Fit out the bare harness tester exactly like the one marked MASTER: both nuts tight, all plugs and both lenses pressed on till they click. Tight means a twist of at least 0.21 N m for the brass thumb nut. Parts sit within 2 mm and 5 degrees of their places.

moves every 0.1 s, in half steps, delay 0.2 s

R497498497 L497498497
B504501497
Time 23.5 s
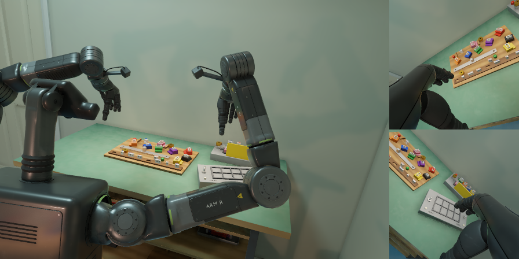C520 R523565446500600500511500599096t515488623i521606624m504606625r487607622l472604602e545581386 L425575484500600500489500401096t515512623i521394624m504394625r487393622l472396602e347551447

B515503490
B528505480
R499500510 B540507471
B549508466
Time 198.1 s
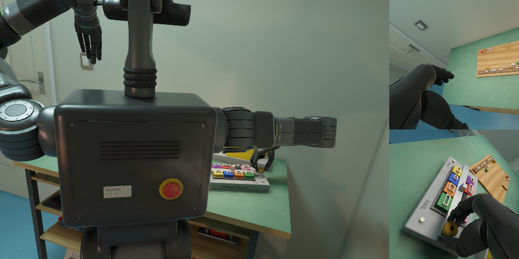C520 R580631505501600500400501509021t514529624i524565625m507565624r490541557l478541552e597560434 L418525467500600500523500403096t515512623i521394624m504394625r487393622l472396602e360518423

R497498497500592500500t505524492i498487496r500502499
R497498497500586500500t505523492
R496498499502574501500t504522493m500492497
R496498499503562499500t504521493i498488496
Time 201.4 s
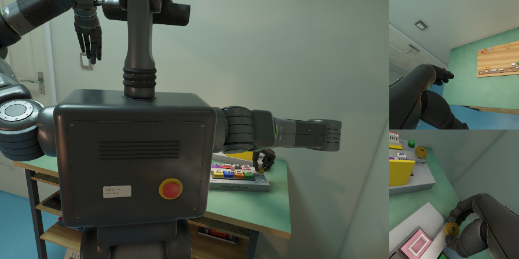C520 R580631505500600500595500532020t513530623i525563625m506567625r490543556l478542551e597562432 L418525467500600500523500403096t515512623i521394624m504394625r487393622l472396602e360518423

R499496497500552500500t510522492i497488496
R499496496498536499500
Rt512523492m500486495
hold
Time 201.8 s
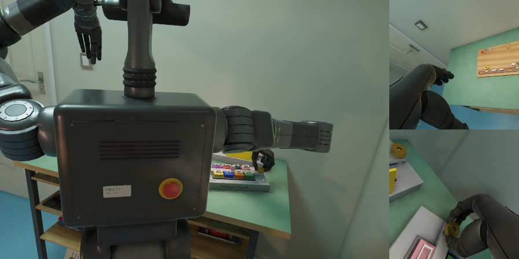C520 R579631505500600500600500503020t512531623i525563625m506568625r490543556l478542551e594565438 L418525467500600500523500403096t515512623i521394624m504394625r487393622l472396602e360518423

hold
R500496494500516500500t513522492
R500496494500530500500
R500496494500538500500
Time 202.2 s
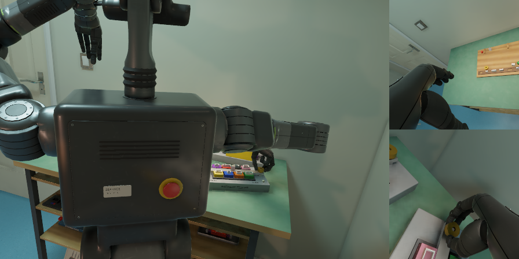C520 R580631505500600500600500496020t512530623i525563625m507568625r490543556l478542551e593566439 L418525467500600500523500403096t515512623i521394624m504394625r487393622l472396602e360518423

R499496496500534500500t514521493
R498496495500522500500t508520493i496489496m499484494
Rt500516495i497491497
R492496493t491508498i499494499m500489497
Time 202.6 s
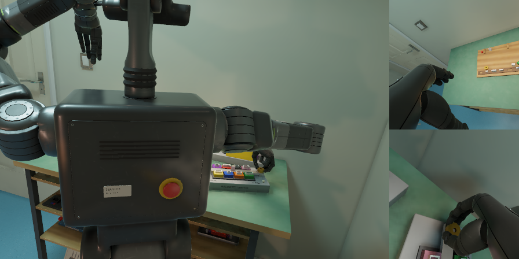C520 R580631505500600500597500476015t523534623i524560624m506568625r490543556l478542551e590568442 L418525467500600500523500403096t515512623i521394624m504394625r487393622l472396602e360518423

Rt490503499i500497499m500491497
Rt489499501i500499500m500494498
Rt490497501i500501500m500494498r500500501
Rt492489503i500506501m500500499r500499502l500500502
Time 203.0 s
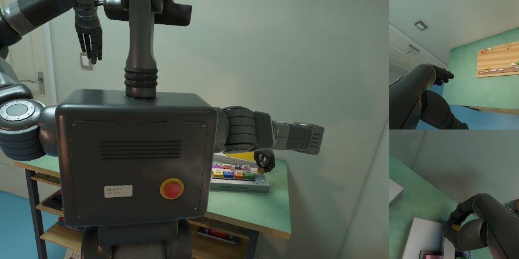C520 R581631505500600501596500471002t527544620i523557624m506565625r490543556l478542551e590569443 L418525467500600500523500403096t515512623i521394624m504394625r487393622l472396602e360519423

Rt490481503i501513501m501505499r500499505l501497505
Rt490480503i501514501m501507500r500498505l501497507
Rt490483502i500511501m501506500r500499504
Rt496492500i500505500m500504500l500500504
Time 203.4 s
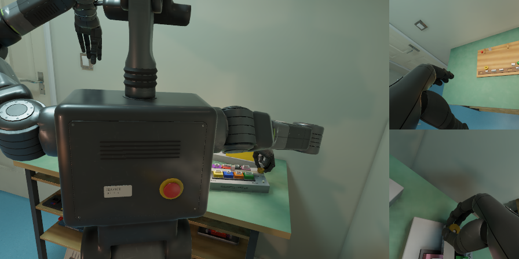C520 R580630505500600500596500471017t523534623i524563625m506568625r490542558l478541553e590569443 L418525467500600500523500403096t515512623i521394624m504394625r487393622l472396602e360519423

Rt499498500m500501500r500500502l500500502
Rr500500502
R498482499r500500502
R498456499500496500500r500500502
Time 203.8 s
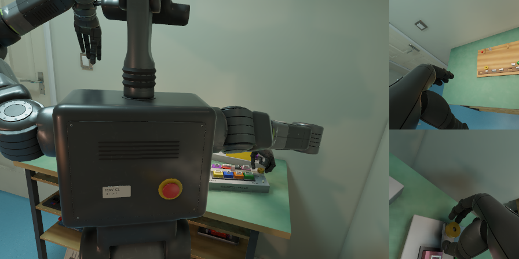C520 R580630505500600500596500472039t515519624i524574625m507574625r490541562l478539559e590569443 L418525467500600500523500403096t515512623i521394624m504394625r487393622l472396602e360518423

R480436502500476500500e510472495
R451428508500444500500r500499501
R415438512500420500500r500499501
R390454518500412500500
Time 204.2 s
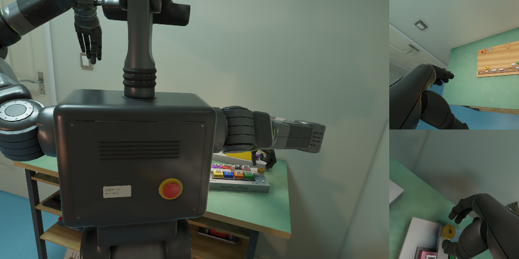C520 R579624505500600500597500477038t515520624i524574625m507574625r490541565l478539559e591566442 L418525467500600500523500403096t515512623i521394624m504394625r487393622l472396602e360518423

R371472522500410500500
R367486523500414500500
R367498523500416500500
R367508521500416500500e472510532
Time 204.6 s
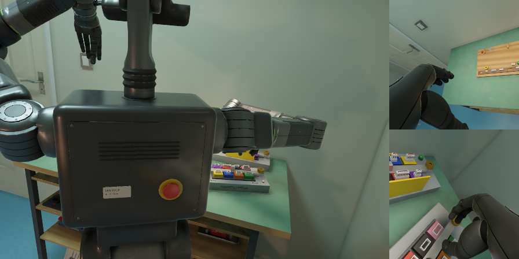C520 R559614509500600500594500534038t515520624i524574625m507574625r490540566l479539559e590564444 L418525467500600500523500403096t515512623i521394624m504394625r487393622l472396602e360518423

R372520520500414500500e473510529
R383532518501414503500e478512520
R406542513501422503500
R440546508501436503500
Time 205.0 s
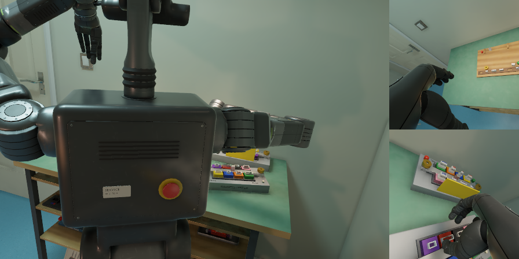C520 R533616514501600499559500581038t515520624i524574625m507574625r490540566l479539559e584567450 L418525467500600500523500403096t515512623i521394624m504394625r487393622l472396602e360518423

R471538505500458500500
R491520501501480503500
hold
hold
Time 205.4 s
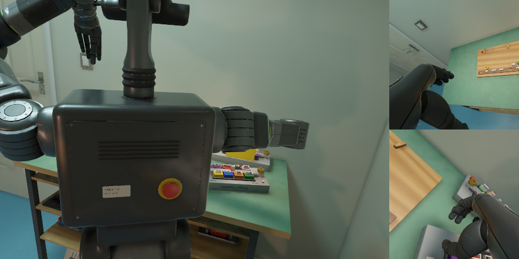C520 R519624516501600500518500598038t515520624i524574625m507574625r490540566l479539559e583569451 L418525467500600500523500403096t515512623i521394624m504394625r487393622l472396602e360518423

hold
hold
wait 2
R501498498
hold
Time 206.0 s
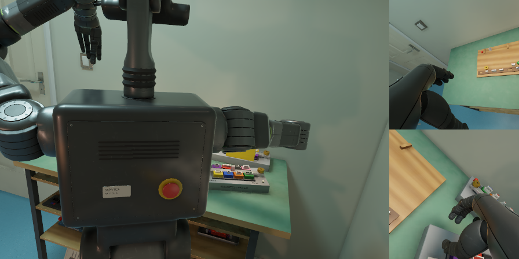C520 R519625516500600500515500599038t515520624i524574625m507574625r490540566l479539559e583570451 L418525467500600500523500403096t515512623i521394624m504394625r487393622l472396602e360518423

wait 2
B501502499
B503509495
B507518489
B511528483
B514537478
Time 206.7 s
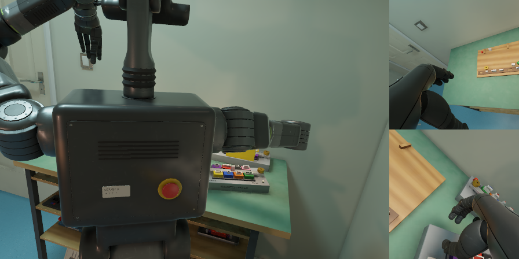C520 R519626516499600500516500599038t515520624i524574625m507574625r490540566l479539559e582570450 L418524467500600500522500403096t515512623i521394624m504394625r487393622l472396602e359518424

R493498502499500497500 B517545473
B520552469
B522557466
B524561463
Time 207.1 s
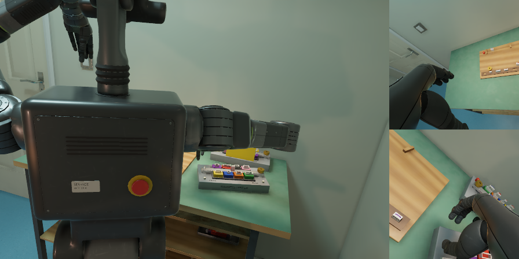C520 R511625515500600500522500597038t515520624i524574625m507574625r490540566l479539559e570570446 L406525473500600500516500401096t515512623i521394624m504394625r487393622l472396602e345519432

B525563461
B525563461
B525563462
B524561463
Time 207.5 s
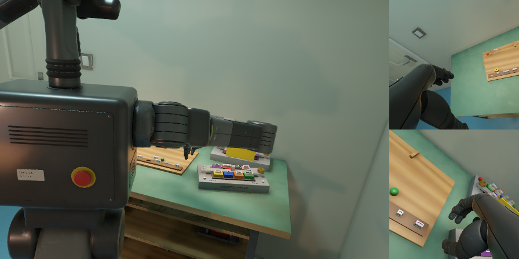C520 R498625514500600500533500594038t515520624i524574625m507574625r490540566l479539559e549570439 L390525484500600500505500400096t515512623i521394624m504394625r487393622l472396602e325518450

B523558465
B520552468
B517546473
B515538477
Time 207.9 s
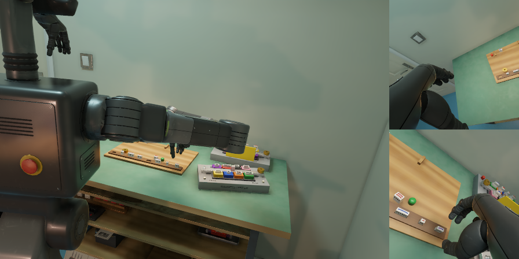C520 R485625515500600500543500590038t515520624i524574625m507574625r490540566l479539559e528570434 L374525497500600500494500400096t515512623i521394624m504394625r487393622l472396602e306518471

B511529482
B507520488
B504510494
hold
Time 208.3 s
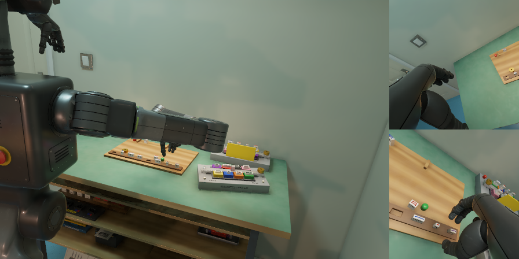C520 R476625517501600500549500587038t515520624i524574625m507574625r490540566l479539559e513570432 L363525506500600500487500401096t515512623i521394624m504394625r487393622l472396602e295518485

hold
hold
hold
hold
